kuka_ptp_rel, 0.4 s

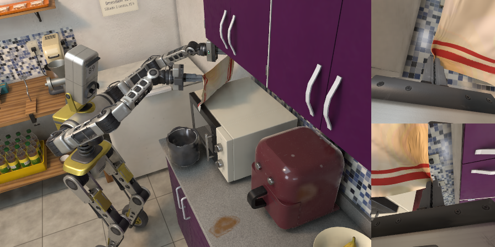R joints 116 -12 -80 57 -139 55 -26, 590 201 456, 91 40 -12, 10 5 99, 2. L joints 121 68 -95 71 -100 28 -77, 631 504 454, 100 5 -2, -2 0 -100, 2. Torso joints 390. Camera 1153 -992 1163, -39 71 -59, 90 42 -10

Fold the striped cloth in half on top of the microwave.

R: PTP_REL {A1 -5.59, A2 -2.79, A3 -2.88, A4 -13.36, A5 -6.72, A6 -15.19, A7 0.26}
R: GRIP(4.3)
L: PTP_REL {A1 -6.86, A2 -11.59, A3 0.10, A4 -15.52, A5 3.33, A6 -7.24, A7 -2.99}
L: GRIP(0.0)
